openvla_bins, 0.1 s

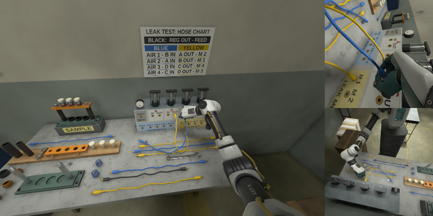R 148 65 813, -8 27 96, -100 -1 -8, 0, tips 19 41 107, 19 50 108, 7 45 63, -10 43 57, -22 41 51. Base. Head -22 33. Camera 1498, 0 -83 -56

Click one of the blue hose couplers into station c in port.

134 133 127 128 130 128 0 128 128 128 128 128 128 128 128 128 128 128 128 128 128 128 128 128 128 128 128
